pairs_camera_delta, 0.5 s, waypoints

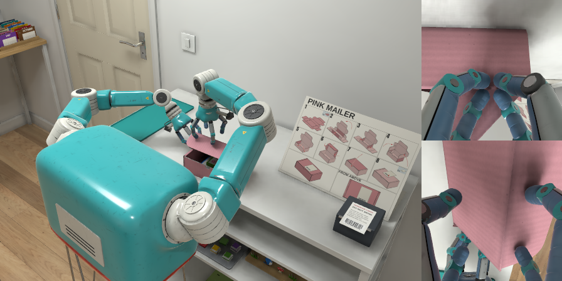R -6 -26 1453, 4 77 63, -97 18 -16, 79, tips 0 -46 123, 50 0 123, 0 46 123, -46 0 123. L -56 5 1576, 61 79 9, -6 -7 100, 11, tips 0 12 123, 12 0 123, 0 -12 123, -12 0 123. Base. Camera 968, 1 -83 -56

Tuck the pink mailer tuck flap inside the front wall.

R: position x=+5 y=+38 z=+34 rotation rx=+7.5 ry=+2.7 rz=-3.8 grip=+1 thumb thumb_x=+0 thumb_y=+0 thumb_z=+0 index index_x=-4 index_y=+0 index_z=+1 middle middle_x=+0 middle_y=+0 middle_z=+0 ring ring_x=-1 ring_y=+0 ring_z=+0 | L: position x=+0 y=+6 z=+3 rotation rx=+0.0 ry=-0.3 rz=+0.7 grip=-1 thumb thumb_x=+0 thumb_y=+0 thumb_z=+0 index index_x=+0 index_y=+0 index_z=+0 middle middle_x=+0 middle_y=+0 middle_z=+0 ring ring_x=+0 ring_y=+0 ring_z=+0 | base forward=+0 left=+0 turn_left=+0.0
